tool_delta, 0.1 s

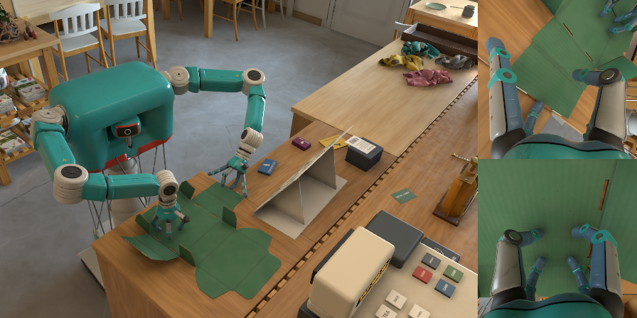R -184 1159 1024, 0 100 -1, -99 0 -12, 56, tips 0 -35 122, 37 0 122, 0 34 122, -36 0 122. L 15 1139 1233, -41 74 -53, -45 -67 -59, 65, tips 0 37 118, 90 0 114, 0 -41 119, -94 0 110. Base. Camera 1973, 3 63 78, 100 -5 0

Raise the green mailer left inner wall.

R499502513499499499504t500498500i499500501m500502501r499500501 L500507502493500500486t500500499i504500496m500510499r497500497 B500500500
